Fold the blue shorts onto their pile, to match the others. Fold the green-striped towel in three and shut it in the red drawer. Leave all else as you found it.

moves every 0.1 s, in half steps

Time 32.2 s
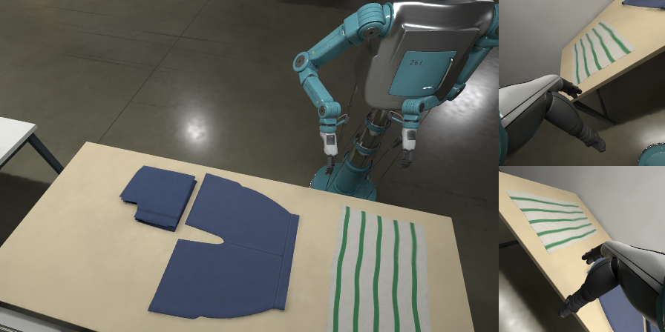C552 R579734443500600500502500400096t515488623i521606624m504606625e559679537 L665743458500600500498500600096t515512623i521394624m504394625e726699524

hold
B500498500
B500494499
B499487499
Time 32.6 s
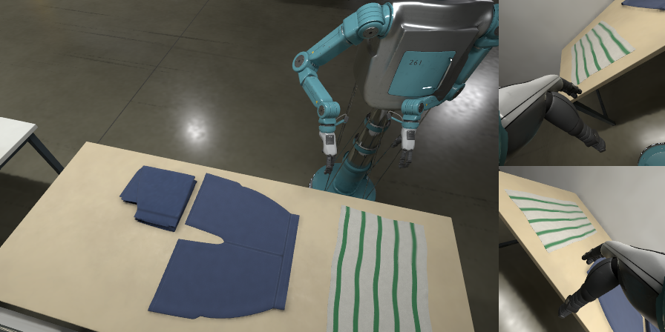C552 R578734444500600500502500400096t515488623i521606624m504606625e558679538 L663743458500600500498500600096t515512623i521394624m504394625e725699524

B499480498
B499473498
B499467497
B498462497
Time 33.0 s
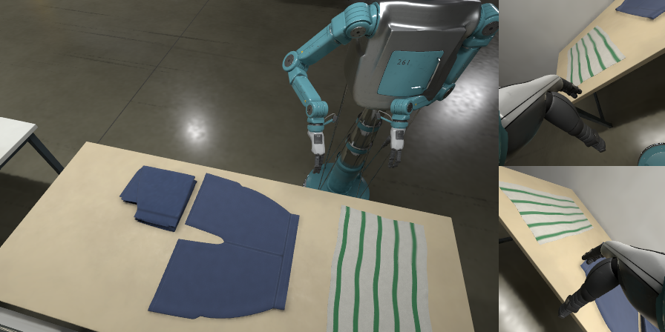C552 R564734445500600500501500400096t515488623i521606624m504606625e547679539 L650743459500600500499500600096t515512623i521394624m504394625e714699524

B498457496
B497451495
B497446495
B497442495
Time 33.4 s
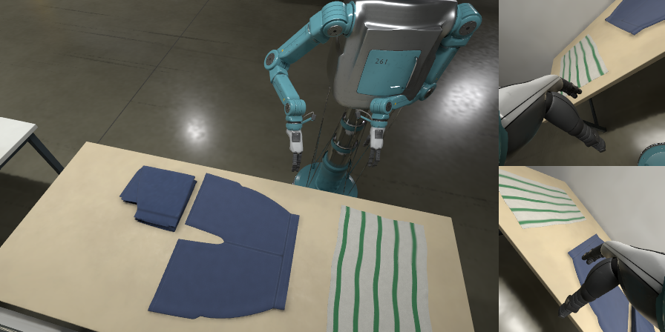C552 R541734447500600500500500400096t515488623i521606624m504606625e526679541 L627743460500600500501500600096t515512623i521394624m504394625e693699524

B497439494
B497436494
B497433494
B496430494
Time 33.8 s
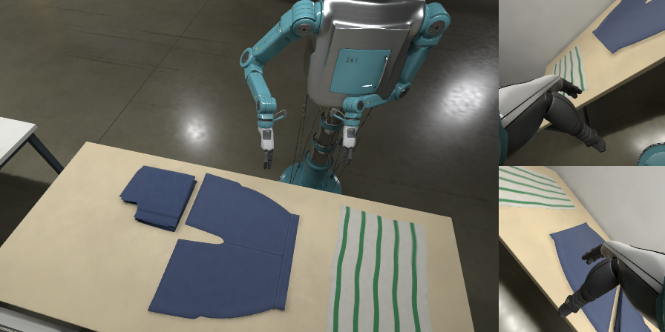C552 R511734450500600500498500400096t515488623i521606624m504606625e498679544 L597743461500600500502500600096t515512623i521394624m504394625e665699524

B496429493
B496428493
B497427494
B497427494
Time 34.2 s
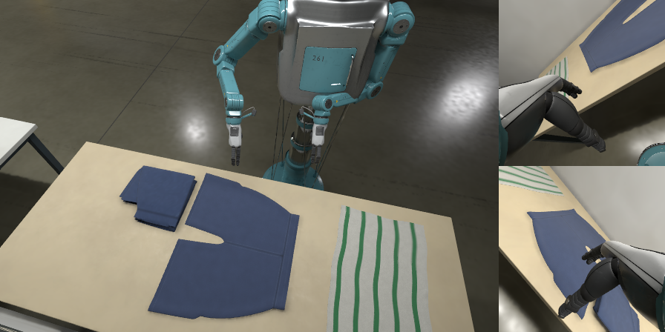C552 R478734455500600500496500400096t515488623i521606624m504606625e467679549 L564743464500600500504500600096t515512623i521394624m504394625e633699525

B496429493
B496430493
B497432494
B497435494
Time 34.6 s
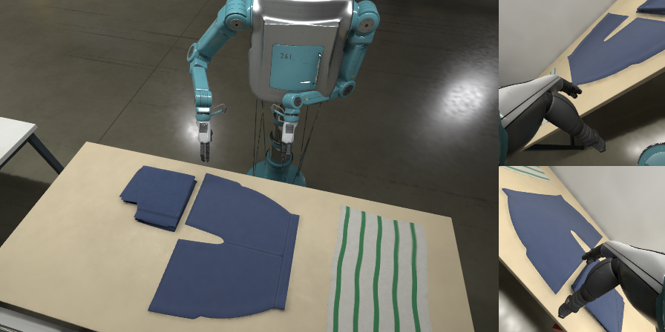C552 R446734459500600500494500400096t515488623i521606624m504606625e437679554 L532742467500600500506500600096t515512623i521394624m504394625e602699527

B497438494
B497441495
B497445495
B497450495
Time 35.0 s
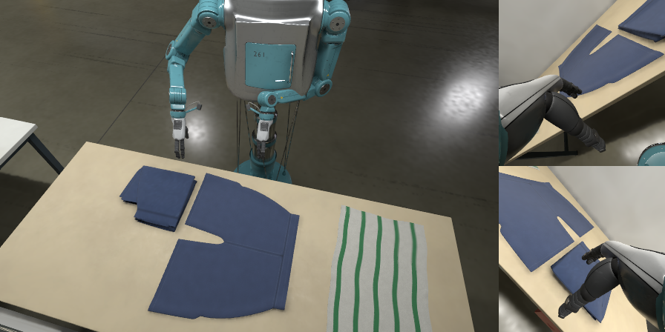C552 R419734464500600500492500400096t515488623i521606624m504606625e411679559 L506743470500600500508500600096t515512623i521394624m504394625e576699529

B498455496
B498461497
B498466497
B499472497
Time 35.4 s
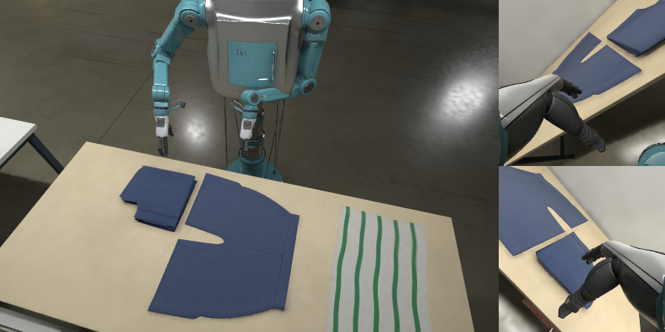C552 R404734467500600500491500400096t515488623i521606624m504606625e394679562 L490743472500600500509500600096t515512623i521394624m504394625e558699531

B499478498
B499485499
B500492499
hold
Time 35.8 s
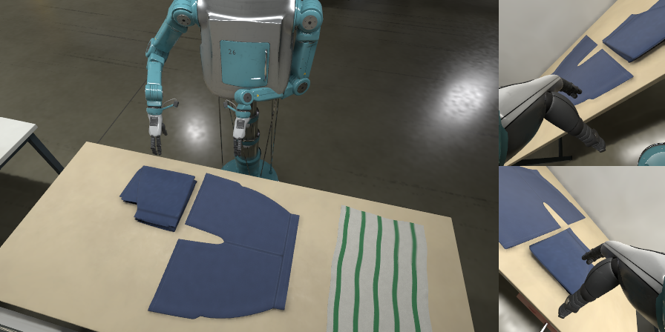C552 R396734468500600500491500400096t515488623i521606624m504606625e387679564 L483743473500600500509500600096t515512623i521394624m504394625e551699531

hold
hold
hold
hold
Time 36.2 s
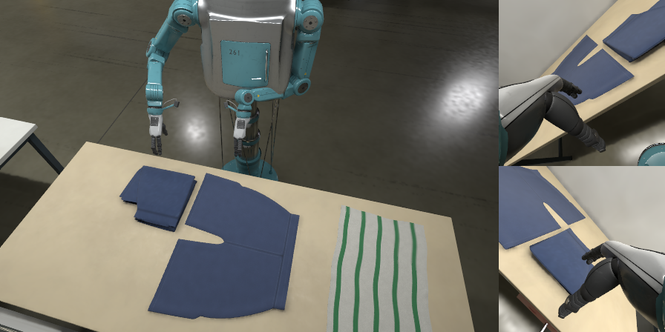C552 R397734468500600500491500400096t515488623i521606624m504606625e387679564 L483743473500600500509500600096t515512623i521394624m504394625e551699531

E505498
E526493
E555485
E579478
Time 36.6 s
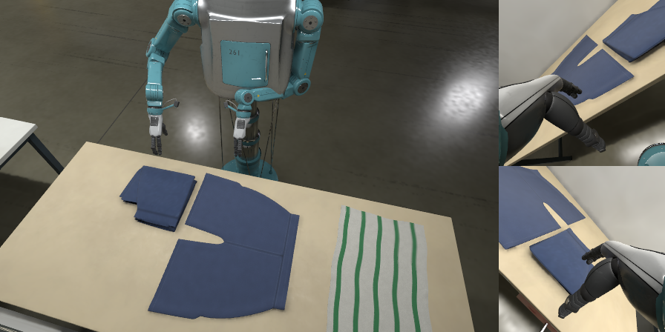C552 R397734468500600500491500400096t515488623i521606624m504606625e387679564 L483743473500600500509500600096t515512623i521394624m504394625e551699531

E584477
E566481
hold
hold
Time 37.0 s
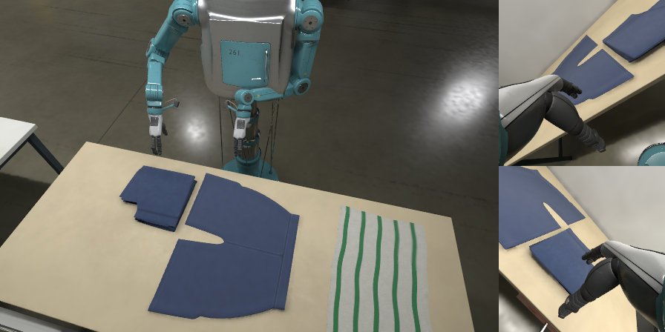C552 R397734468500600500491500400096t515488623i521606624m504606625e387679564 L483743473500600500509500600096t515512623i521394624m504394625e551699531

hold
hold
hold
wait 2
R504498487t500505501i500495501m500494500 L509496484t500495501i500505501m500506500
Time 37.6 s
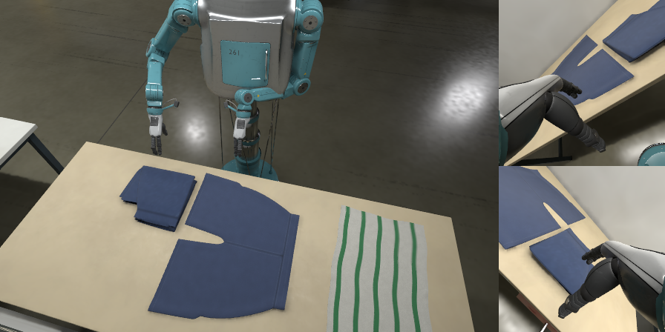C552 R397734468500600500491500400096t515488623i521605624m504606625e387679564 L483742473500600500509500600096t515512623i521395624m504394625e551699531

R509496472t500511501i500489501m500489500 L520494466t500489501i500511501m500511500
R513496461498502500500t500511501i500488501m500488500 L528492454498502500500t500489501i500512501m500512500
R515496459t500513500i500489500m500488500 L531490448t500487500i500511500m500512500
R516494454498502500500t500512500i500489500m500488500 L534488443498502500500t500488500i500511500m500512500
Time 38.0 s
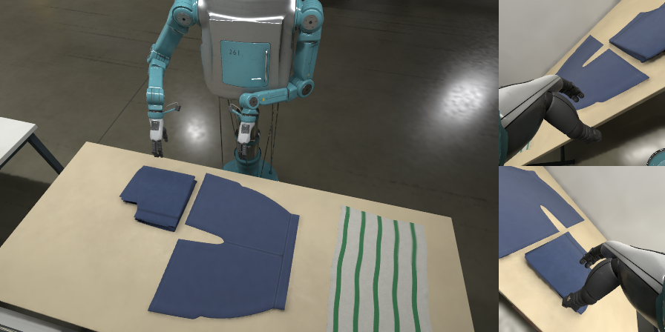C552 R399733460500600499490499401072t515503624i521590626m504591625e388683557 L489740463500600499510501599072t515497624i521410626m504409625e554698527

R515494450498502500500t500512500i500489500m500488500 L538488438498502500500t500488500i500511500m500512500
R518494444498504500500t500512500i500489500m500488500 L542486431498504500500t500488500i500511500m500512500
R520492441498504500500t500504500i500499500m500499500 L546486427t500496500i500501500m500501500e532490452
R521492437t501514498i500492499m500496499 L547486422498502500500t501486498i500508499m500504499
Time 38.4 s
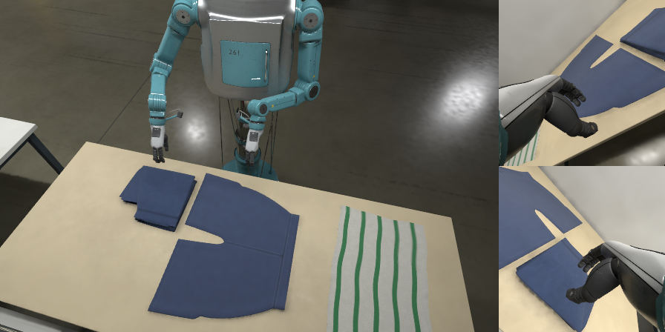C552 R403732448499600498487498401051t515515624i521581626m504581625e392687546 L498738448500600498512502599051t515485624i521419626m504419625e560697518

R521492435496502501500t500501500i500496500m500497500 L548484420496502501500t500499500i500504500m500503500
R523492435t500505500i500495500m500496500 L548484418496504501500t500495500i500505500m500504500
R523492435498504500500t501515497i500489498m500492499 L550484418t501485497i500511498m500508499
R522490431498504500500t500499500i500501500m500499500 L552484417498502500500t499501500i500499500m500501500
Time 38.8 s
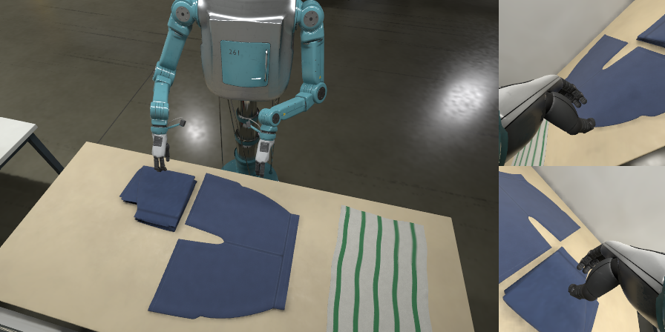C552 R408730434499600496485496401030t516527623i521570624m504574625e398689533 L508734431499600496514504599030t516473623i521430624m504426625e565694508

R524490431496504501500 L550484416498502500500
R524492433 L550484418496504501500
R523492435496502501500 L548482420
R521492437496502501500 L547484422496502501500t500502500
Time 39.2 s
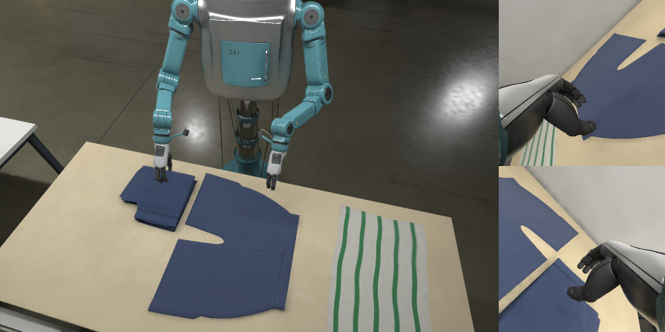C552 R412729421499600495484495401043t515518624i521576625m504576625e404689519 L518731416499600494516506598043t515482624i521424625m504424625e569689498

R519492440496504501500t500499500 L545484425496502501500
R518492444 L542486429498502500500
R519492448498502500500 L539486434498502500500
R516494452498502500500 L536488441498502500500
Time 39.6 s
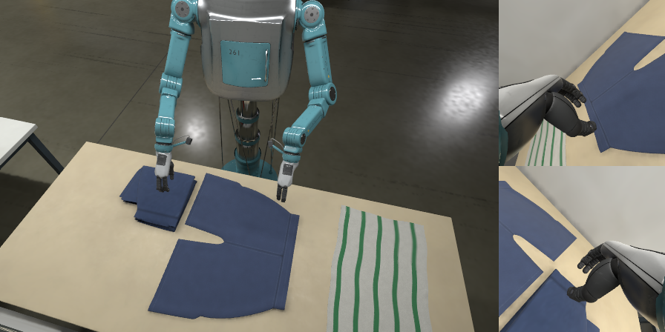C552 R416727408498600493482493402044t515518624i521576625m504576625e410686508 L528728399499600493518507598044t515483624i521424625m504424625e571683489

R514494457498502500500 L533490447498502500500
R514496463498502500500 L528490454498502500500
R510496468 L523492461498502500500
R505498481 L516494477
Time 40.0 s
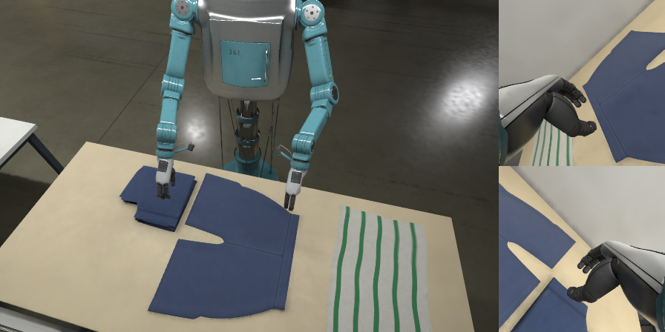C552 R419726400498600492481492402044t515518624i521576625m504576625e414683500 L533726389498600492520508598044t515483624i521424625m504424625e570678483

R501498494498500500500
hold
R500500502
hold
hold
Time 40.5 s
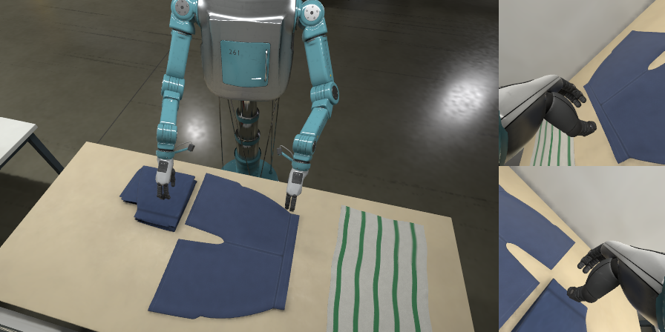C552 R419726400498600492481491402044t515518624i521576625m504576625e414682500 L534726389498600492520508598044t515483624i521424625m504424625e570677482

Le508502497
R500498500
Re496514499 Le508512497
Re493518497 Le506518497
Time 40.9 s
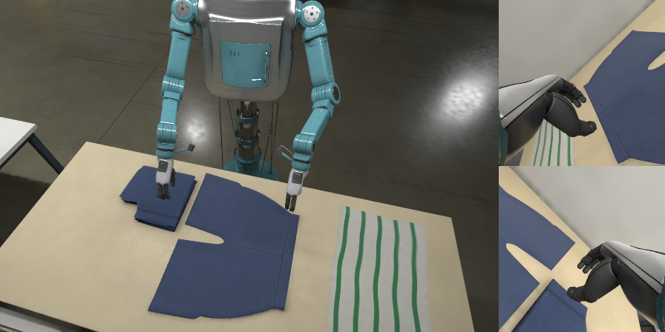C552 R419726400498600491481491402044t515518624i521576625m504576625e414684500 L534726389498600492520509598044t515483624i521424625m504424625e572678482

Re493526497 Le508524497
Re495526497 L500496498e507522495
Re495528495 Le507526495
Re495530495 L500498500e509528494
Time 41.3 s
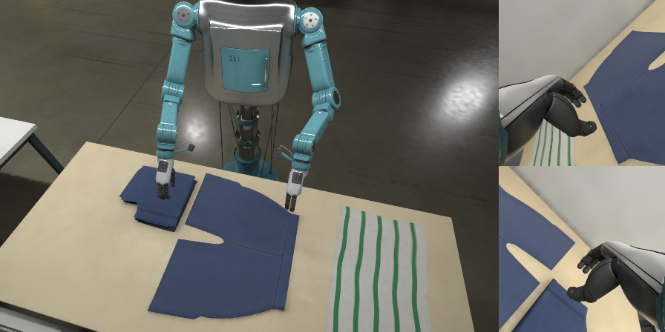C552 R419726400498600492481491402044t515518624i521576625m504576625e413690499 L533726389498600492520509598044t515483624i521424625m504424625e573683481

R500498500e495532493 Le509530494
Re494534491 Le509532492
Re494536489 Le508534490
Re494536489 Le508534490
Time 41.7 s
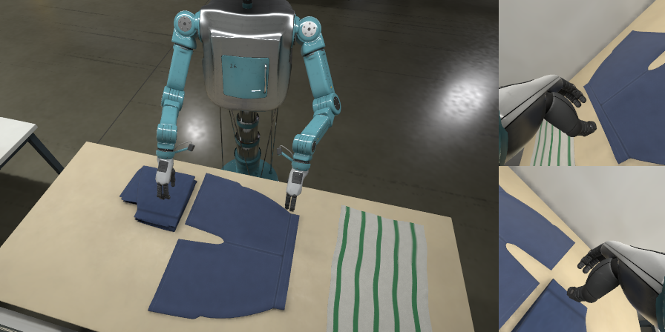C552 R419726400498600491481491402044t515518624i521576625m504576625e412697497 L533726389498600492520509598044t515483624i521424625m504424625e575690479

Re494534487 Le508532488
Re494534487 Le508532488
Re495534485 Le506534487
Re495534485 Le506534487
